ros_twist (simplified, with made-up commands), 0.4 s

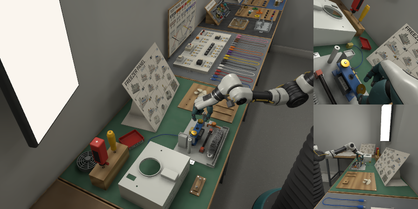R 547 -364 91, 8 -3 -100, 94 -33 8, 18, tips 15 23 125, 15 70 125, 6 44 75, -10 40 66, -22 39 59. Base. Camera 994 415 927, -22 -73 -64, -95 32 -3

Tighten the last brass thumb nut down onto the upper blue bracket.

twist: {linear: {x: -0.004, y: 0.003, z: -0.018}, angular: {x: 0.02, y: 0.00, z: 0.00}}
gripper: {position: 0.019}
thumb: {thumb_x: 0.000, thumb_y: 0.000, thumb_z: 0.000}
index: {index_x: 0.000, index_y: 0.000, index_z: 0.000}
middle: {middle_x: 0.000, middle_y: 0.000, middle_z: 0.000}
ring: {ring_x: 0.000, ring_y: 0.000, ring_z: 0.000}
little: {little_x: 0.000, little_y: 0.000, little_z: 0.000}
cmd_vel: {linear: {x: 0.000, y: 0.000}, angular: {z: 0.000}}
